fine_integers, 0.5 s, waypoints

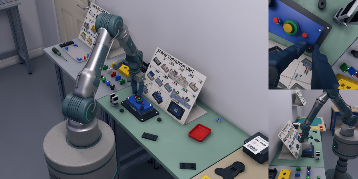R 550 139 927, 0 0 -100, 1 100 0, 23. Base. Camera -745 -1081 2218, 59 56 -58, 68 -74 -2
55018,13854,92675,176,31409,-53,2285,0,0,0

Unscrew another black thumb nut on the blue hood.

53952,13090,92756,-17473,26203,-59,0,-7,-12,-1
